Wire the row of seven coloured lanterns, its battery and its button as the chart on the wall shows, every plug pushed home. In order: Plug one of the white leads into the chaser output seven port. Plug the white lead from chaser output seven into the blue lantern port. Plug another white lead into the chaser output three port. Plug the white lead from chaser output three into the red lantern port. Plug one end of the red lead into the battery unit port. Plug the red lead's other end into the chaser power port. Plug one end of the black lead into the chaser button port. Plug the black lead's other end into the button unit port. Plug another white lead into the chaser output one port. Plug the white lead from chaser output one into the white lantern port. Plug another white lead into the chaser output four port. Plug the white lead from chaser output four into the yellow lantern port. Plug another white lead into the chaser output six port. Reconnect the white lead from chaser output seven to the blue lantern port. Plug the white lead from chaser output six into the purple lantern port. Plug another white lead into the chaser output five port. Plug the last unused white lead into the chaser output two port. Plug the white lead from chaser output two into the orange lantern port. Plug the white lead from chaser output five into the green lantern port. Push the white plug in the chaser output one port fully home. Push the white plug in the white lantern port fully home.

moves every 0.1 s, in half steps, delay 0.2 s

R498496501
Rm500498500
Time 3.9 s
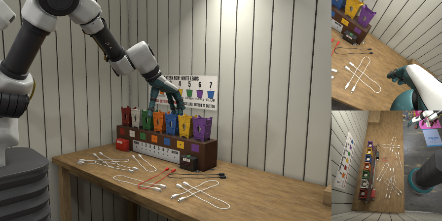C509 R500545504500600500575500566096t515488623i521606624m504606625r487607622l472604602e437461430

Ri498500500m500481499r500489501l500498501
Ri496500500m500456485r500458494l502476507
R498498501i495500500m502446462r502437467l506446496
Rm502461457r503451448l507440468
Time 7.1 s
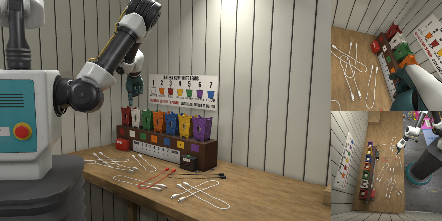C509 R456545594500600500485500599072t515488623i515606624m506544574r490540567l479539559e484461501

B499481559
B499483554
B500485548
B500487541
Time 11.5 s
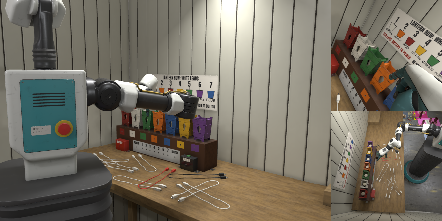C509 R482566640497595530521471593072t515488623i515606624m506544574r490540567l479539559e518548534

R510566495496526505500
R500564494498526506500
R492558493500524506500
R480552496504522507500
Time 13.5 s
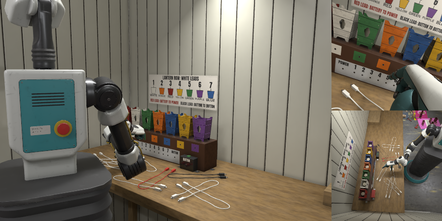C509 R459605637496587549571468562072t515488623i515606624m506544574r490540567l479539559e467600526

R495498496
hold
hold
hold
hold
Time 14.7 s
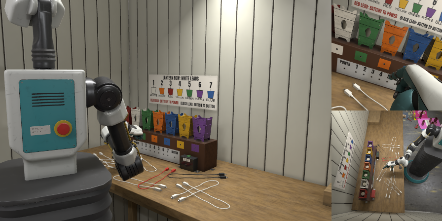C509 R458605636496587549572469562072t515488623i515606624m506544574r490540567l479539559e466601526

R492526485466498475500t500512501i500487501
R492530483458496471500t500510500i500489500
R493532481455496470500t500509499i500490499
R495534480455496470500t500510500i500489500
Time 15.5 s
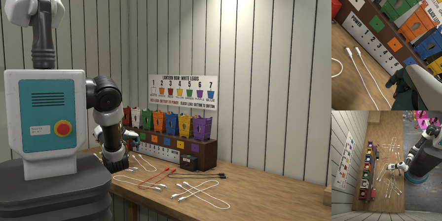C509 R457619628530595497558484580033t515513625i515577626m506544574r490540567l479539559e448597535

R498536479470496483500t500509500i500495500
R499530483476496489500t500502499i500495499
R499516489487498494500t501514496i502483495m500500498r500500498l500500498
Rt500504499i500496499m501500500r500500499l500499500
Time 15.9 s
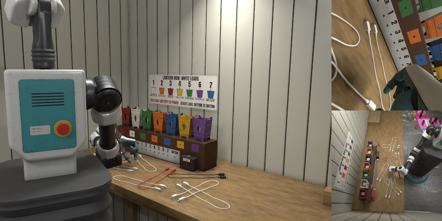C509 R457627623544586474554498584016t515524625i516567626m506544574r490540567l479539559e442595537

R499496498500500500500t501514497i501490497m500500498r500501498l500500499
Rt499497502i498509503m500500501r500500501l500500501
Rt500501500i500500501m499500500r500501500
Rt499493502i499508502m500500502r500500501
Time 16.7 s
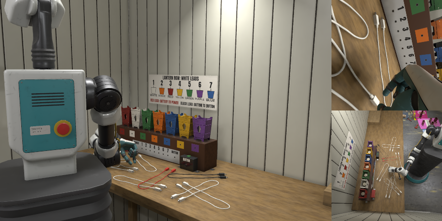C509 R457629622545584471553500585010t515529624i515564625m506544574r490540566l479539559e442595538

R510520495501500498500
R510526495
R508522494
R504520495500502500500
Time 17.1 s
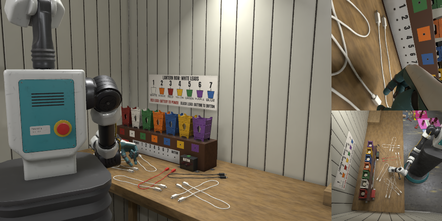C509 R459632622546584471553500585011t515528624i515565626m506544574r490540566l479539559e443595537

R501514496
hold
R499502496
Rt501500500
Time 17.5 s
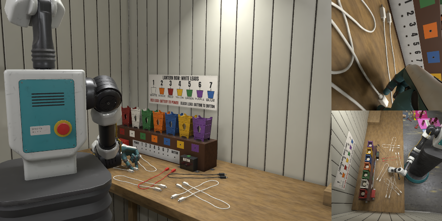C509 R460636621546584471554500584011t514528624i515565626m506544574r490540566l479539559e443596537

hold
Rt501505500i501494500
hold
Rt501505500i501493500
Rt500505500i501491499
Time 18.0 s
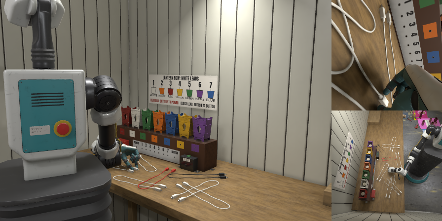C509 R460636621546584471554499584008t515531624i515563626m506544574r490540566l479539559e443596537

Ri501491499
Rt500504500i501490499
Rt500501500i501492499
Rt501506498i502490496m500500499r500500499
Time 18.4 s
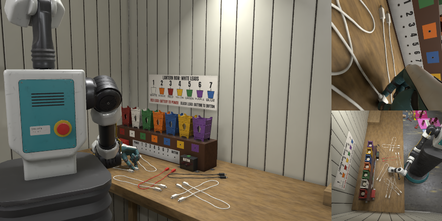C509 R460636622546584471554499584002t515535625i515559627m506544574r490540566l479539559e443596537

Rt502511496i503486494m500500497r500500497l501500497
Rt502514495i503483493
Rm500500497r500500497
Rm500500497r500500497l501500498
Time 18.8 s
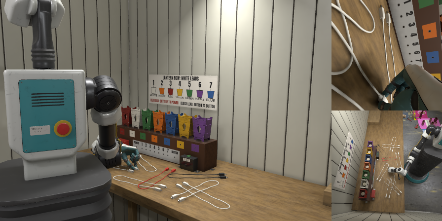C509 R460636622546584471554499584000t515536624i516558626m506544572r490540564l479539557e443596537

Rm500500497l501500498
Rm500500497r500500497l500500498
Ri503483494m500500497l500500498
Rm500500497r500501497l500500498
hold
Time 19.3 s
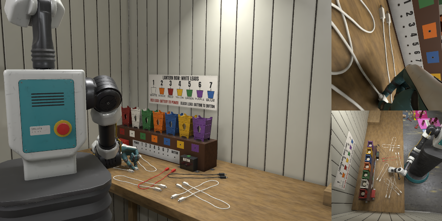C509 R460636622546584471554499584000t515536624i516558626m506544567r490540559l479539554e443596537

R499500496t501515495i503480493m500500497l500501499
R501488496t502521492i505474489r499501499l500501499
R504472499498496499500t502522491i505473488m500501498r499501499l500501499
R514444510499484498500t502521492i504477490r500501499l500501499
R525426522499470498500t502514495i503484494m500501499r500501499
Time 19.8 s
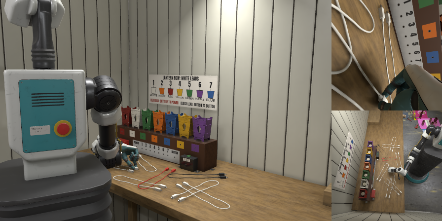C509 R460634622547584471553500585000t515536624i516557626m506545564r490541557l479540552e444596537

R531424530499456496500t502511496i501487495r500501499l500501499
R532434532500446494500t503512496i501485495r500501499
R532450532500442494500t503516495i502483494
R533464530499442496500t503518494i503481493
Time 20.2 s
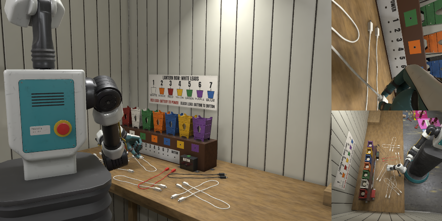C509 R467619629556582486525499597001t515535624i516557626m506545563r490543556l478542551e453596536

R538478528499442496500t503520493i503478491
R545490526501442498500t503522491i504476489
R554500522500440500500t504524490i503474488
R557510519498442501500
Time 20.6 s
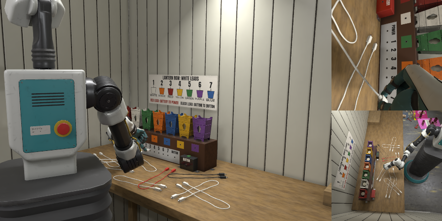C509 R476615637559580512481500598000t515536624i518557627m506545563r490543556l478542551e471595533

R554524516497442503500
R549536510496444507500
R548550506495450509500
R548556506497458510500
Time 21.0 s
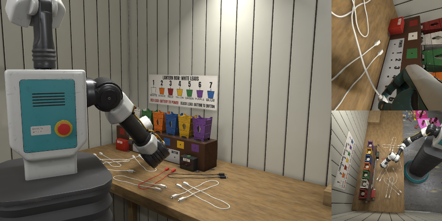C509 R487620641548581534441502580000t515536624i516556626m507545563r490543556l478542551e495586529

R538536511498476508500
R527512516
R514500515
R510498509t503517494i504481493
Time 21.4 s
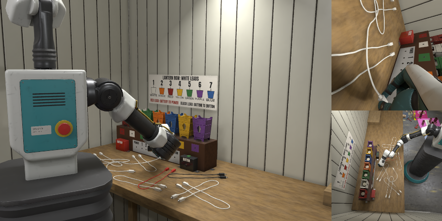C509 R495628645536584541426500567000t515536624i516556626m507545563r490543556l478542551e500580531

R505496504t502511497i502488496
Ri500487495
Rt502512496
Rt503513496
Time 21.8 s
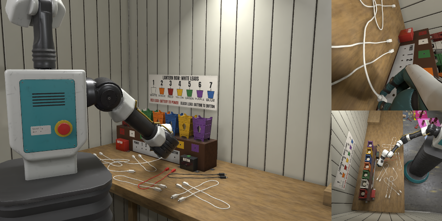C509 R496629646536584540426500567001t515535625i517557627m506545563r490543556l478542551e499580532

hold
R501496502503506497500
R504494509506512493500
R504494509506510495500
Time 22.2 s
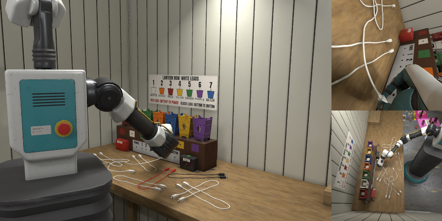C509 R497629647538583540427500568001t517535625i516557626m507545563r490543556l478542551e499581532

R504494507
R507496506
R505496504t500514495
R503496503
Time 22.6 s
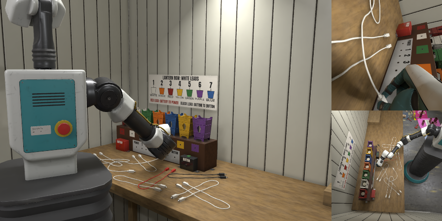C509 R498628649541582540430500572001t517535625i516557626m507545563r490543556l478542551e496582534

R505496504
R505496504
R508496502t501515495i503483494
R508496502t501517494i503480493
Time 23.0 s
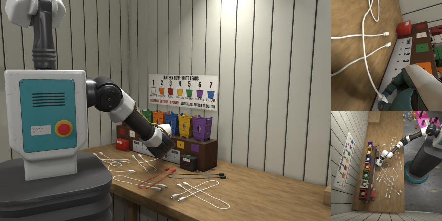C509 R499628650541582540430499572001t516536624i516558626m507545563r490543556l478542551e495581535

Rt501520493i504478491
Rt502522491i505476489
Rt501524490i505474488
Rt502526489i505473488
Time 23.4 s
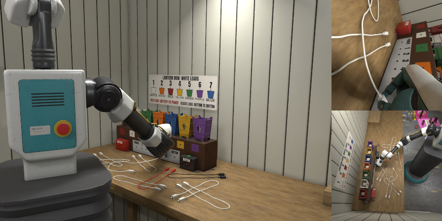C509 R499628650540582541430499571000t517536624i516557626m507545563r490543556l478542551e495581535

R510496501
R515496500i505473487
R516496503
R517498505
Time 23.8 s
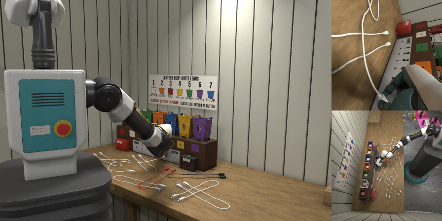C509 R500628650540582541430499571000t517537624i516557627m507545563r490543556l478542551e495581536

R519498508
R519498508
hold
hold
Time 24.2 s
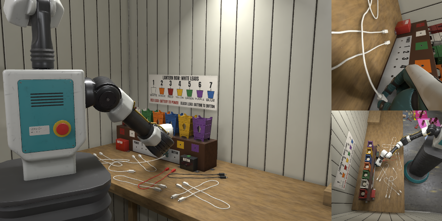C509 R501628651540582541430499571000t517537624i516557626m507545563r490543556l478542551e495580537

R504496499t500518494i503479492
R497496497502500501500t500505498i501494498
R497496497501500502500t500499500i500501500
R501496498t501497500i500503500
R502496499t500495500i499506500m500500501
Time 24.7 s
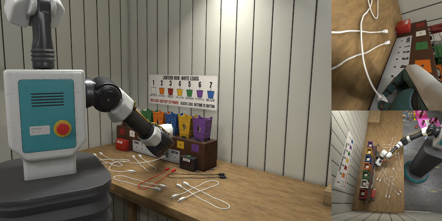C509 R501628651539582541430498571001t516535624i516558626m507545563r490543556l478542551e495580536

R501492498t499491500i499508499m500501503r500499502l500499502
R493482490t499495500i499506499m500498506r500498506l500498507
R480470482t499498500i500502499m500496506r500499505l500498506
R468458474498502499500m500499506l501498504
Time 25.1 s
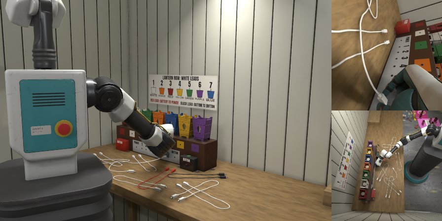C509 R501628651539582541430498571012t516528624i515565626m507546565r490542557l478541552e497580535

R459450469499506498500i500499500m500500505r500498503l501499503
R445456467499518496500r500498503
R432464468498528493500r500499503
R427476464500534492500
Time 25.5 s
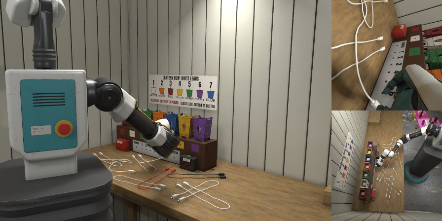C509 R494619646542582539433499574012t516528624i515566625m507543573r490540563l479538558e500581530

R429486458502536492500r500501501
R432496453502536494500m500500501r500501501
R435500450503536497500
R435506446503536497500
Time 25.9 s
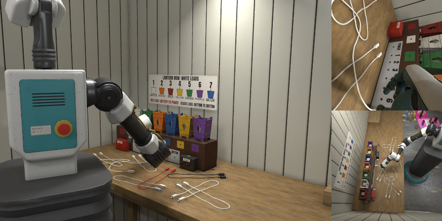C509 R479615637554579527453501588012t516528624i515566625m507543573r490540565l479539559e485593528

R435512444503534497500
R434518441503534497500
R436528440501534496500
R445536444501530498500
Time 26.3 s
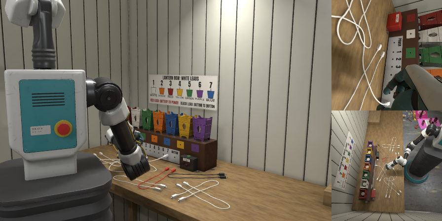C509 R466617625561578514478499598012t516528624i515566625m507543574r490540566l479539559e463603522

R454542451499524498500
R466540461499518498500
R477532472498512499500
R487518486
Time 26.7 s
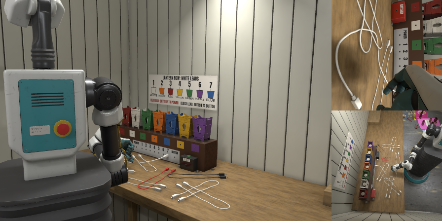C509 R455626613564577501499499600012t516528624i515566625m507543574r490540566l479539559e448607515

R495504494500502500500
hold
hold
R502508501500502500500
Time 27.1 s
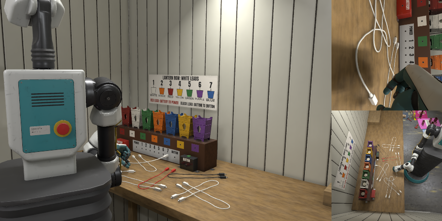C509 R453629610564577498503500600012t516528624i515566625m507543574r490540566l479539559e447607514

R508520502500506500500
R508524502
R506522500500502500500
R504518499500502500500
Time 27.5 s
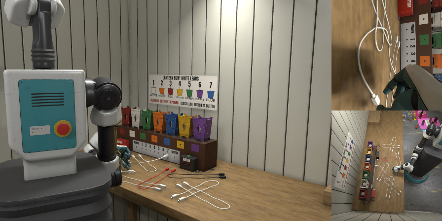C509 R454633611564577496506500600012t516528624i515566625m507543574r490540566l479539559e447607514

R502514499
hold
hold
Rt500505500i500495500
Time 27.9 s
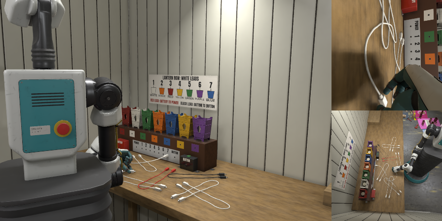C509 R455636611564577496507500600011t515528624i515566625m507543574r490540566l479539559e448607514

R499502498
Ri501494500
Rt501504500i501493499
Rt501504500i501492499
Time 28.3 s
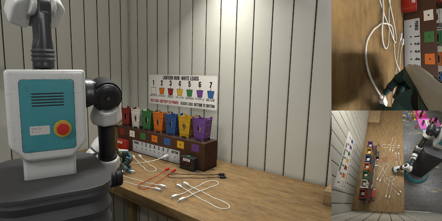C509 R455636611564577496507499600007t514532624i515564626m507543574r490540566l479539559e448607514

Rt500504500i501492499
Rt500504500i501493500
Rt501502499i501495498
Rt501507497i502490496m500500498r500500499l500501499
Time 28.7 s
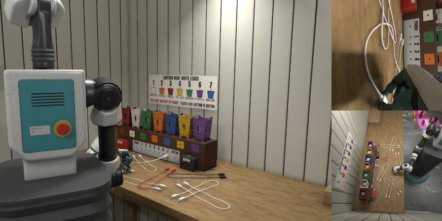C509 R455636611564577496507499600002t515535625i515560626m507543574r490540566l479539559e448607514

Rt502512495i503486494m500500497r500500497l501500497
Rt501513496i502485495m500500497l501500497
Rm500500497r500500497l501500497
Rm500500497r500500497l500500497
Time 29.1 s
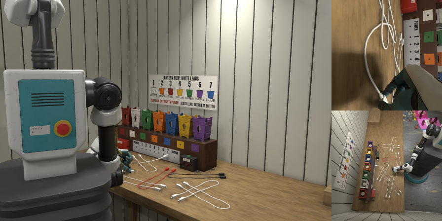C509 R455636611564577496507499600000t515537624i516559626m507543572r490540564l479539557e448607514

Rm500500497
Rm500500497r499500497l500500498
hold
Rm500500497r500501497l500501498
